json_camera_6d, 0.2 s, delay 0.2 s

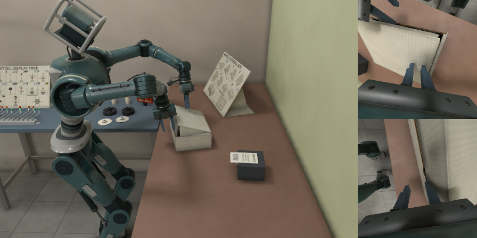R -53 46 1611, 18 86 48, 97 -23 4, 38. L 45 -68 1712, 10 99 13, -11 -12 99, 18. Base. Camera 872, -4 -88 -47
{"right": {"position": [-0.053, 0.046, 1.611], "rotation": [-0.140, -0.456, 0.879, 0.973, -0.227, 0.037], "gripper": 0.038}, "left": {"position": [0.045, -0.068, 1.712], "rotation": [-0.989, 0.110, -0.102, -0.114, -0.118, 0.986], "gripper": 0.018}, "base": [0.000, 0.000, 0.000]}

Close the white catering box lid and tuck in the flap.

{"right": {"position": [-0.051, 0.041, 1.608], "rotation": [-0.148, -0.453, 0.879, 0.972, -0.231, 0.045], "gripper": 0.032}, "left": {"position": [0.045, -0.060, 1.717], "rotation": [-0.989, 0.109, -0.102, -0.115, -0.119, 0.986], "gripper": 0.018}, "base": [0.000, 0.000, 0.000]}
